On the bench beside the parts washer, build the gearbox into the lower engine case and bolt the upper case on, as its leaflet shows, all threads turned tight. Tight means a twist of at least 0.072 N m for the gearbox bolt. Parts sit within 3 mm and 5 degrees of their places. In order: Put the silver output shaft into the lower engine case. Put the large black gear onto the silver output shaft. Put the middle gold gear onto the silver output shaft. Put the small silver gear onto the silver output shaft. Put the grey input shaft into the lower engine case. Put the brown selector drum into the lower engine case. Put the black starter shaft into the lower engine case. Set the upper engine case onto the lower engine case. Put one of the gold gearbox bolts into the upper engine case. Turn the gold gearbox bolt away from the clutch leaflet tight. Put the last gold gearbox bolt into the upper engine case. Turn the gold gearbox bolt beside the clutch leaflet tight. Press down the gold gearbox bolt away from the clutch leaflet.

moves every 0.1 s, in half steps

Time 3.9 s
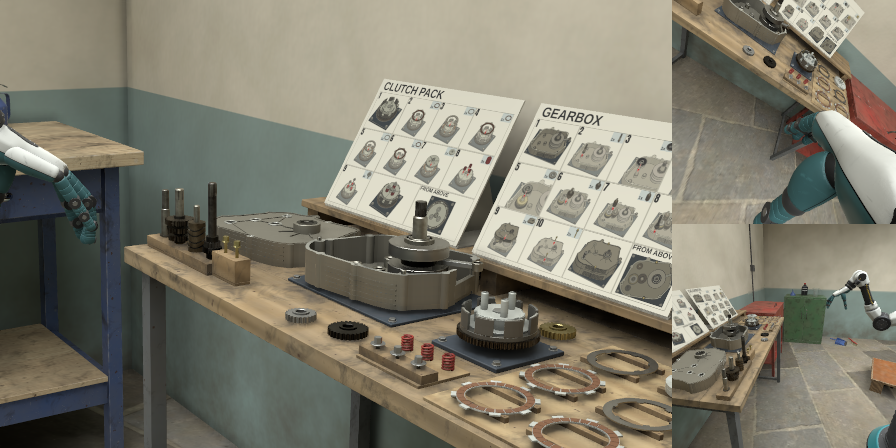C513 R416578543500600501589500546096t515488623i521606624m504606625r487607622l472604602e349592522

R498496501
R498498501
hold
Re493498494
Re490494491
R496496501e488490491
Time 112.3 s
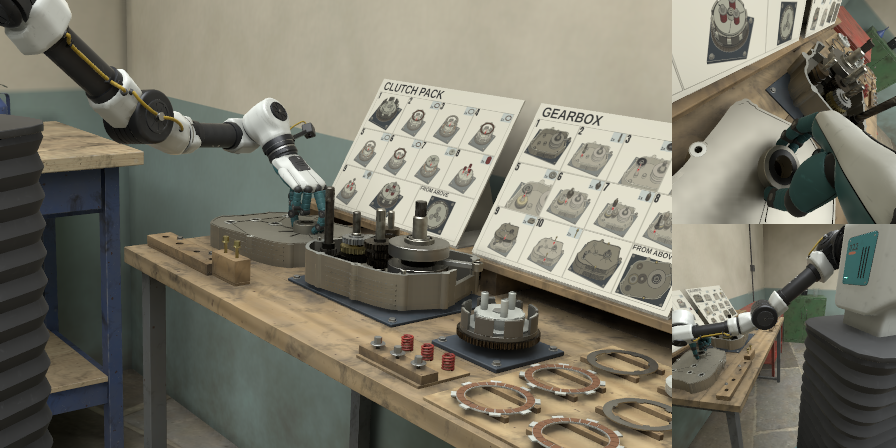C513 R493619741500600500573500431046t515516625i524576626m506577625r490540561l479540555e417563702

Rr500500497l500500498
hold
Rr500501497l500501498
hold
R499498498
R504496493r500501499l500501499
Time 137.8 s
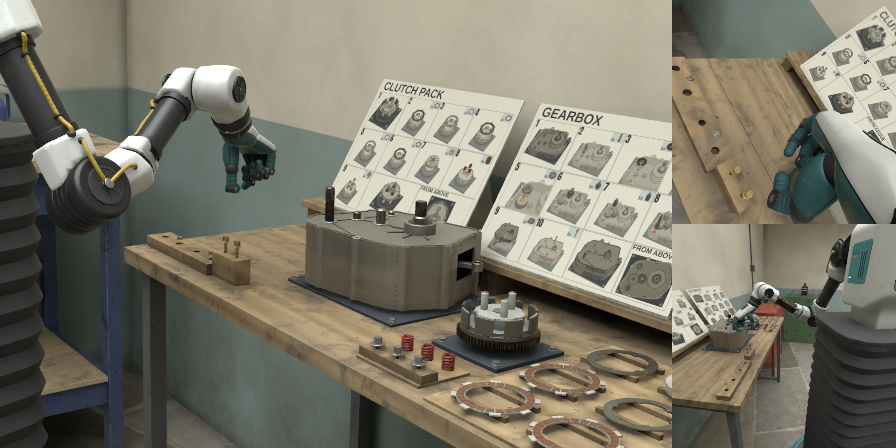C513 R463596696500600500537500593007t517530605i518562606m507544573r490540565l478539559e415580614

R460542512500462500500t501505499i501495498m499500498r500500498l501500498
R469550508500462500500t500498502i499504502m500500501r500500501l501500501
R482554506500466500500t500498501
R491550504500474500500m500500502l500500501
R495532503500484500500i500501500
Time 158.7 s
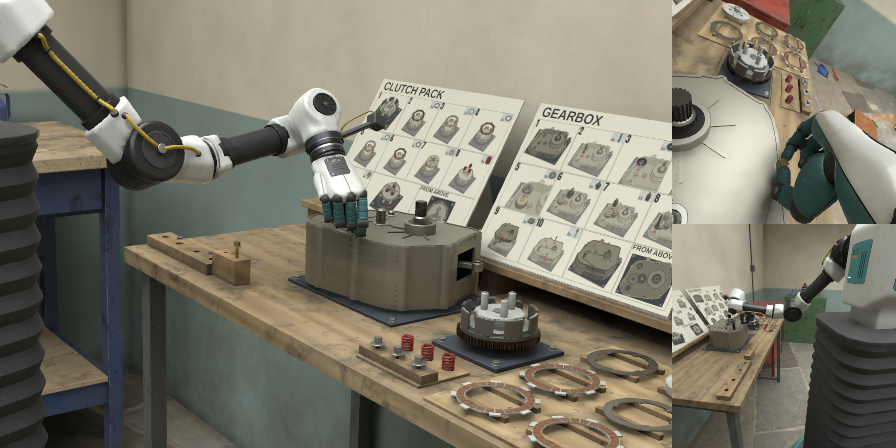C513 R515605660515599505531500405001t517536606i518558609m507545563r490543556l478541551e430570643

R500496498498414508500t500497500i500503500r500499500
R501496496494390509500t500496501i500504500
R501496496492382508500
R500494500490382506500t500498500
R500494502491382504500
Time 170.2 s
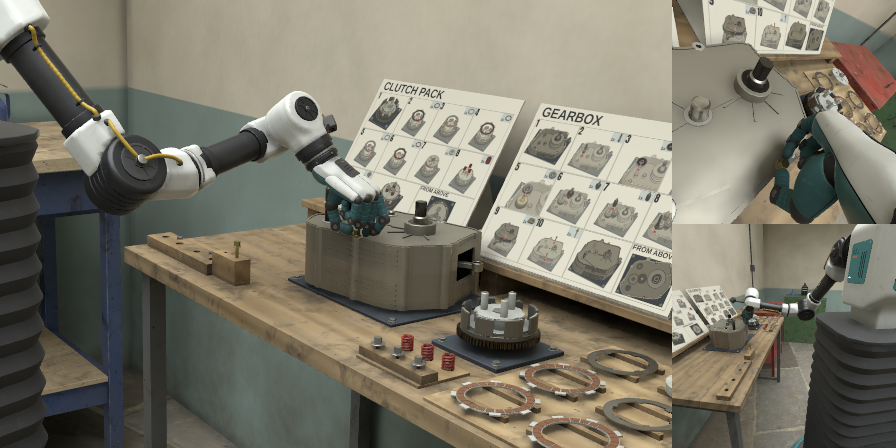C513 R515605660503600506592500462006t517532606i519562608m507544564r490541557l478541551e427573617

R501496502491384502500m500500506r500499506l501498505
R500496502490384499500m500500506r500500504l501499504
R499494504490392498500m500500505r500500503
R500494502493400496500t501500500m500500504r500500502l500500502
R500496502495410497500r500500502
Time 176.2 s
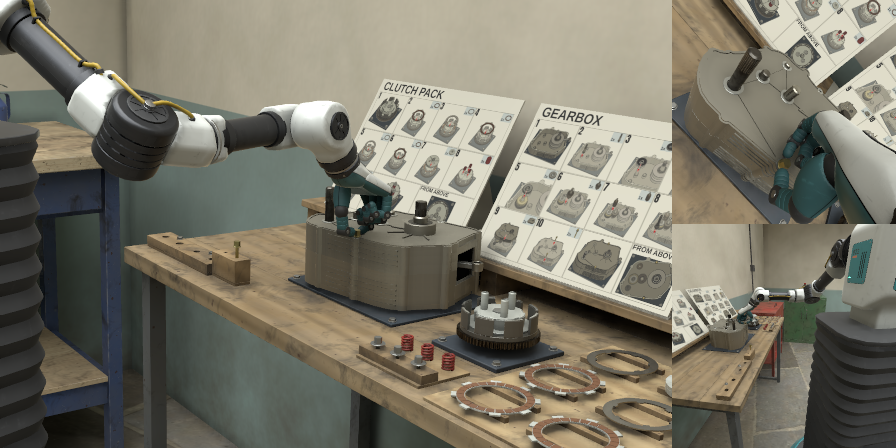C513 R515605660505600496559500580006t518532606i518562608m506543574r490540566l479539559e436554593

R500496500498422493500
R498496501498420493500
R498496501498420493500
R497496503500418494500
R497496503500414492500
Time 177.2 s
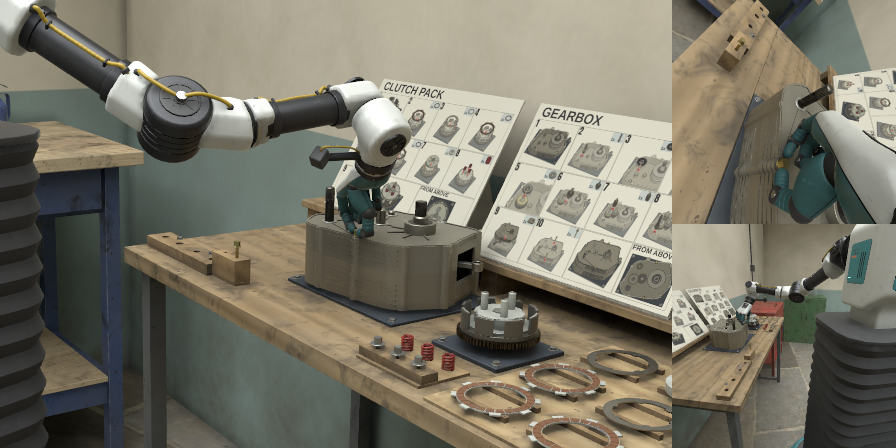C513 R516605661514599506462500592006t518532606i518562608m506543574r490540566l478539559e446551612

hold
hold
R498496501500480500500t500505500i500494499
R496496501500464500500
Ri501495500
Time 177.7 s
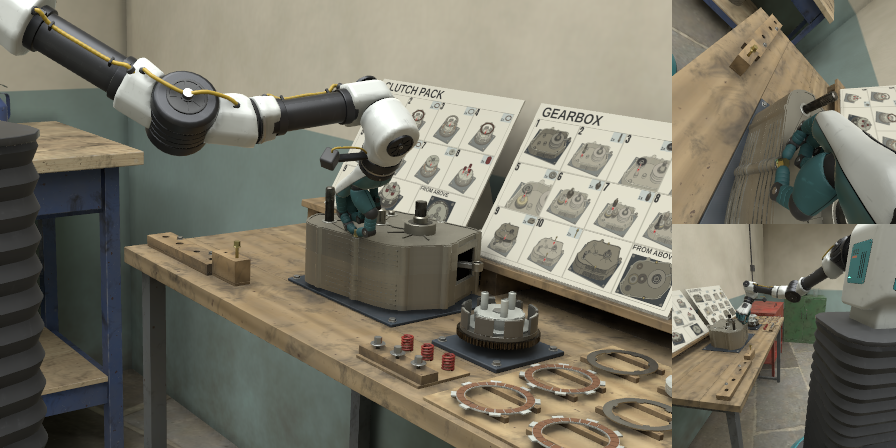C513 R516605661513599509448500586000t518535606i518559608m506543574r490540566l478539559e448550619

R496496501498502500500t500497500i500499500
R497496497497542503500t500504497i501494496m500500499r500500499l501500499
R497496495497574505500t501511494i502489493m500500497r500500497l501500497
R495496495498588508500t502515491i503485490m500500497
R495496497500588508500t502514492m500500497r500500497l500500497
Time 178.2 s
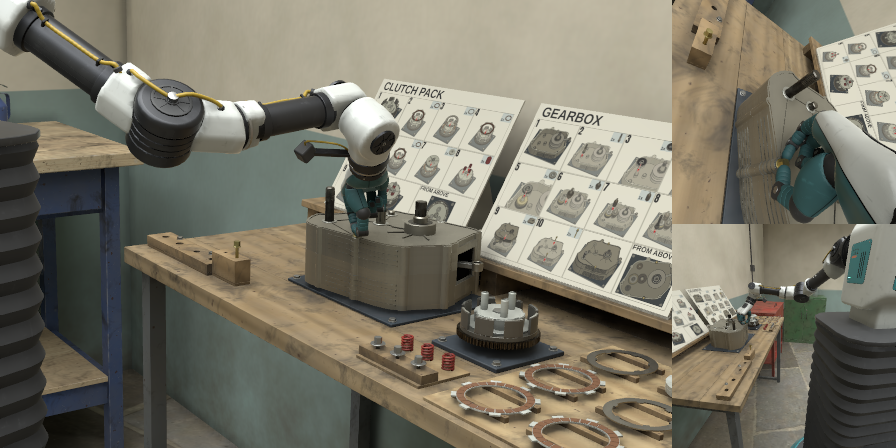C513 R516605661511599500494500600000t517536605i519558608m506543571r490540563l479540557e443551605

R494496499502584509500t503515492i504483489m500500497r500500497
R494496499502582507500m500500497r500500497l500500498
R494496499503580505500m500500497r500500497l501501498
R492496500503578505500m500500497r500501497l501501498
R492496500505580505500
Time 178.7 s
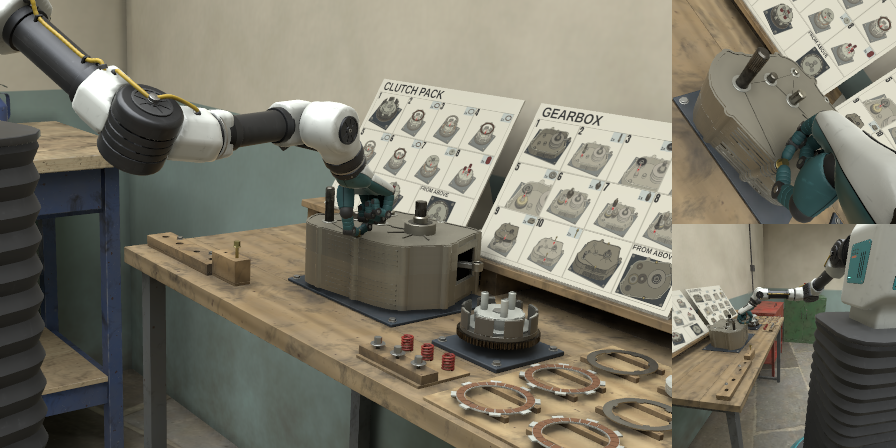C513 R516605660504600497554500584000t517536606i518558608m506543567r491540559l479540553e437552593

R494496500505584505500m500500497r499501498l500500498
R493496502505586505500
R493496502507594504500
R493496502510608502500m500501499r500501499l500501499
R493496502510618501500
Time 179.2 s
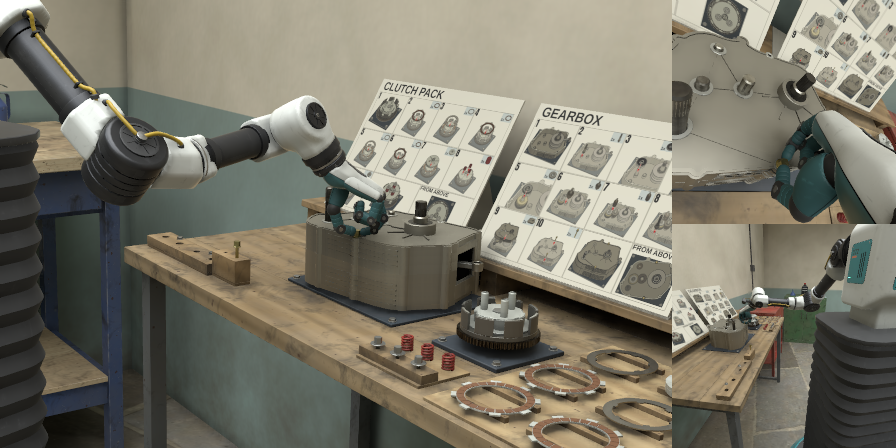C513 R515605660499600504600500510000t517536606i518558609m506544563r490541557l478541551e431564600

R495496505511624499500
R497496505511622497500m500501499r500502499
R499496506510622494500
R499496506508622492500
R500496506506624491500
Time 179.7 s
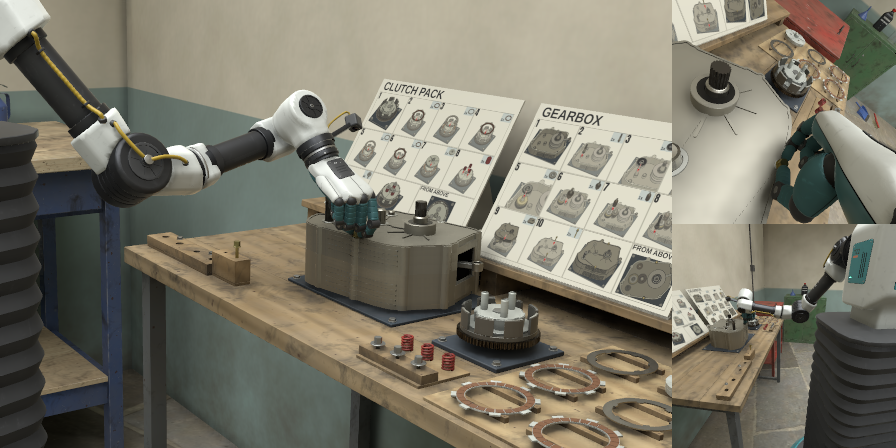C513 R515605660511599508557501418000t517536606i518558609m506545562r490543556l478542551e428573630

R501494504504598493500
R503494505499552496500
R503494503499516498500
R503494503500502498500
hold
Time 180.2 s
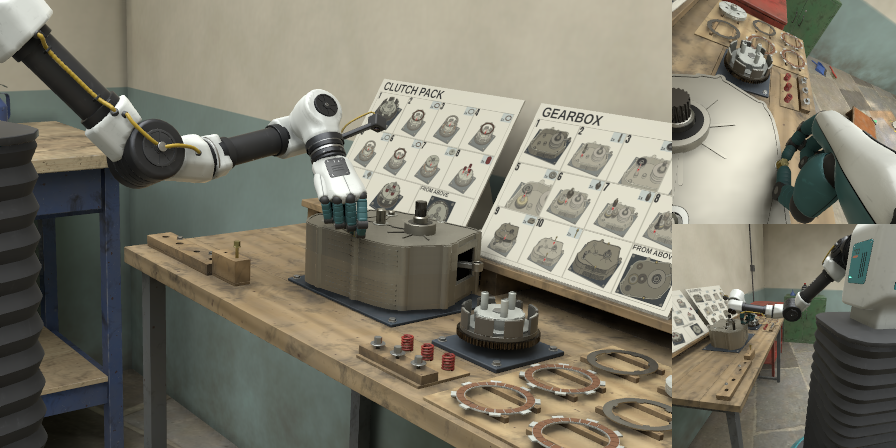C513 R515605660515599504526500404000t516536606i518558609m506545562r490543556l478542551e431569644

Rt503512494i503487492
R501494502t501504498i501495498
R500496502500492500500t500499500i500501500
R500496500499454504500t500496502i500503500
R500496498496412507500t500496500i500504499
R499496496494390509500i500502500
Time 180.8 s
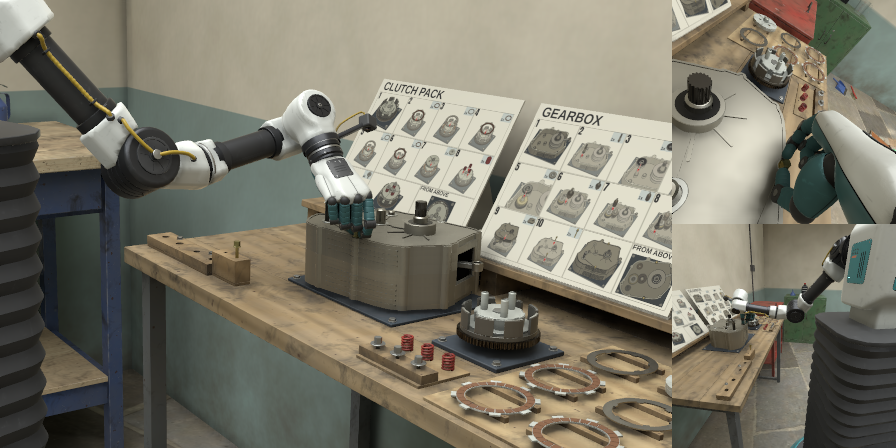C513 R515606661513599507546500411004t516533607i518560609m506545562r490543556l478542551e428573635

R499494496492384508500t501500499i500502500m500499504r500498504l500500502
R498494500490382506500m500498507l500499503
R500494502491384504500t501500500m500498507r500497504l501497504
R500496502489384501500i500500499m500500506r500498503l501498503
R501496502490384499500m500501504r500498503
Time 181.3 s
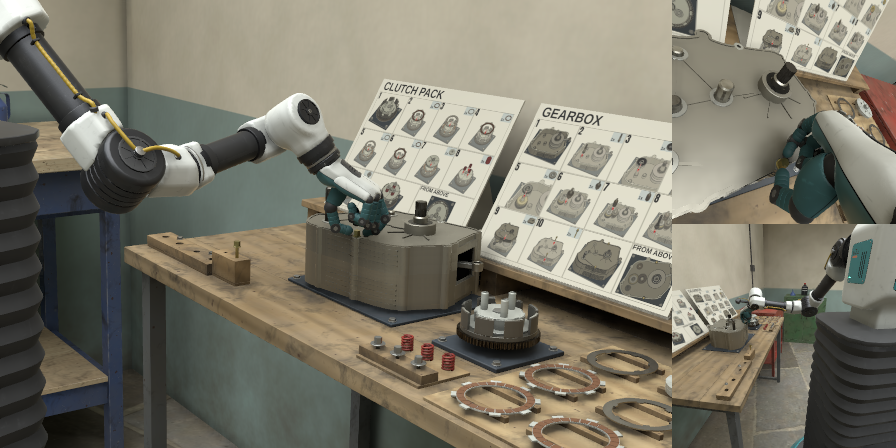C513 R515605660500600503600500501005t517532606i518562608m506543570r490540561l479539555e429568606

R499496504492392498500m500501503r500500502l500500502
R499494504492400498500m500500502r500500502
R499494504495410497500r500500502l500500502
R500496502495416495500m500500501r500500502
R500496502498420493500l500500502
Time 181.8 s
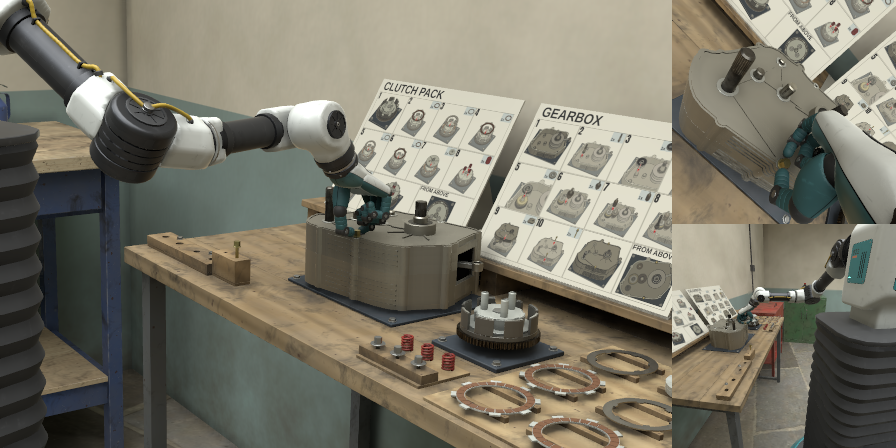C513 R515605660504600496565501576006t517532606i518562608m506543574r490539564l479539558e436554593

R500496502498420493500r500501501
R500496502498422493500r500501501
R500496502498420493500
R498496501500418494500
R498496501502414492500
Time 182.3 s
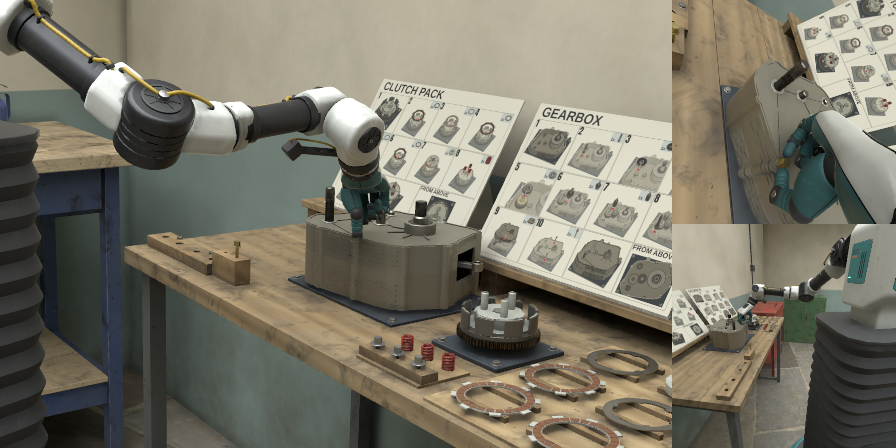C513 R516605660512599499501500600006t517532606i518562608m506543574r490540566l478539559e442551600

R497496503502416492500
R495494505501444494500
hold
R495496497498496500500
hold
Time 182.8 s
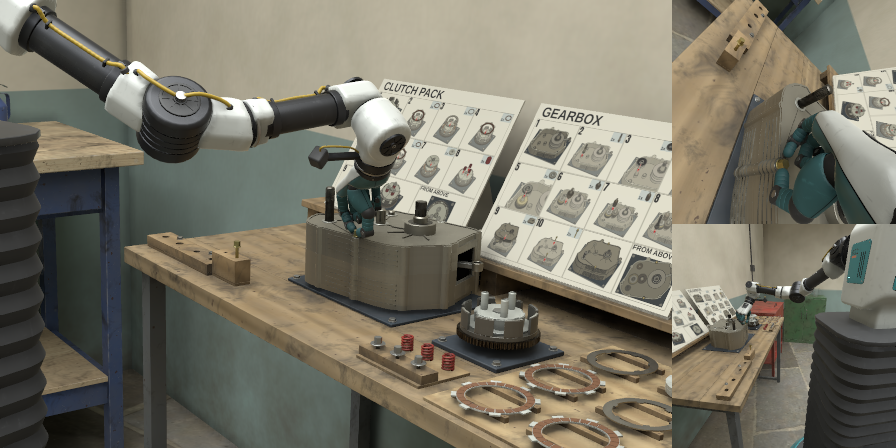C513 R516605661515599506462500592006t517532606i518562608m506543574r490540566l478539559e446551612

hold
R498498500500478500500t500505500i500495500
R498498500500458500500
R497496503500470500500i500495500
R496496501498502501500i500501499
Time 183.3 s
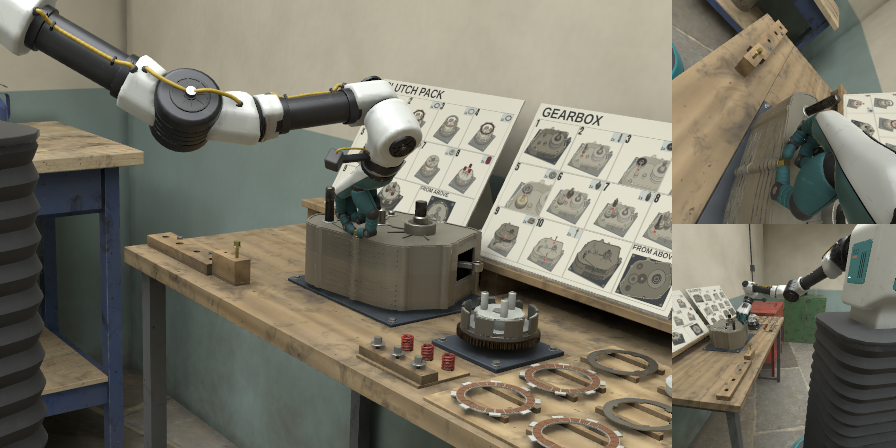C513 R516605661513599509446500584000t517536606i518559608m506543574r490540566l478539559e449549621

R497496497497542503500t501500499i501497498
R497498497497572505500t501507496i502491495m500500497r500501498l501501498
R495496497499586506500t502512492i503485492r500500497
R495496497500586506500t502513492i503484491m500500497l501500497
R494496499502584507500t502514492i503483491m500500497r500500497l500500498
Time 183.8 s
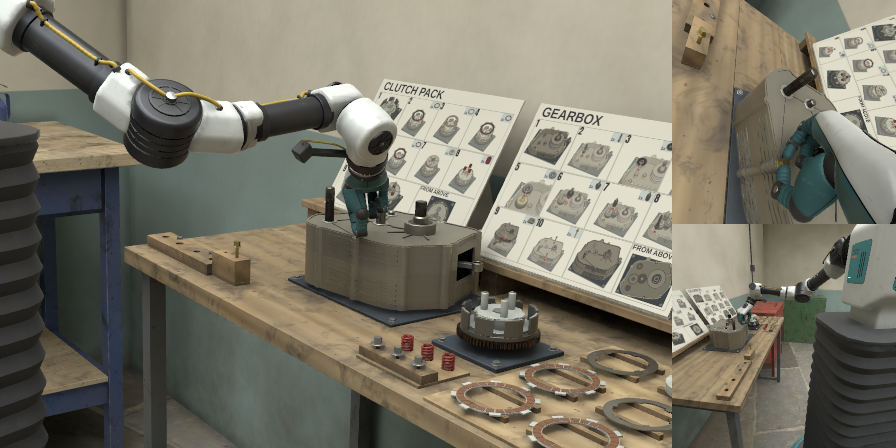C513 R516605661511599500498500600000t517536605i518559608m506544571r490540563l479540557e442551602

R494496499502582507500m500500497r500500497l500500498
R492496498502580507500i503484490m500500497r500500497l500500498
R492498498502580507500t503515491m500500497r500500497l500501498
R494498500502582507500
R494498500505582505500i503483489m500500497r499501497l500501498
